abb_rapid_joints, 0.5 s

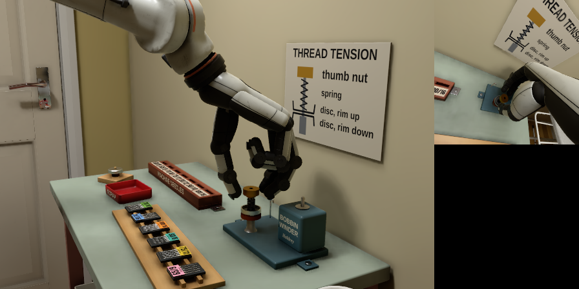R joints 26 22 88 10 42 -44, 705 -239 91, 0 0 -100, 100 -9 0, 34, tips 21 39 176, 33 94 178, 9 95 178, -14 57 93, -31 56 85. Torso joints 392. Camera 435 -874 315, 31 93 -22, 95 -31 0
MoveAbsJ [25.9,21.5,88.5,9.6,42.4,-44.3], vmax, fine, tool0;
g_MoveTo 34.1;
Set_thumb [21.0,38.9,176.3];
Set_index [33.5,94.0,177.7];
Set_middle [8.8,94.6,177.8];
Set_ring [-13.7,57.0,93.3];
Set_little [-30.5,55.6,84.8];
Set_torso [391.5];

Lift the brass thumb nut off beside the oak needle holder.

MoveAbsJ [26.1,21.6,88.4,10.2,42.7,-45.5], vmax, fine, tool0;
g_MoveTo 24.5;
Set_thumb [21.0,42.9,176.3];
Set_index [33.5,89.0,177.7];
Set_middle [8.8,88.5,177.9];
Set_ring [-13.7,57.1,93.0];
Set_little [-30.3,55.6,84.8];
